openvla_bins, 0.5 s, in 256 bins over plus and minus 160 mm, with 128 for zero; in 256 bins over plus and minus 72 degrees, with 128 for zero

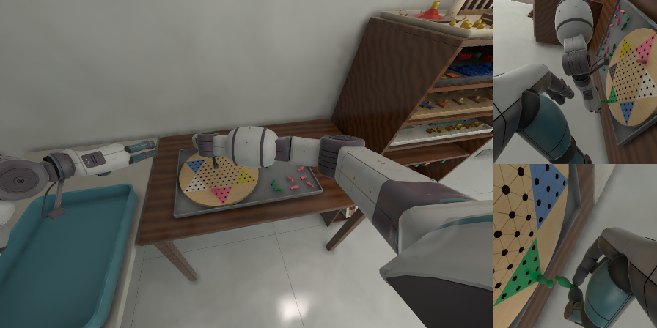R -172 -129 927, 35 -30 89, -94 -7 34, 0, tips 25 42 133, 27 69 136, 9 56 78. L -373 -18 593, -11 -9 99, -92 38 -6, 119, tips 21 14 152, 30 -130 154, 6 -130 154. Base. Camera 684, 0 -69 -72

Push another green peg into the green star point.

129 146 146 127 133 124 1 128 127 128 128 128 128 128 128 128 128 128 128 128 128 128 255 128 128 128 128 128 128 128 128 128 128 128 128
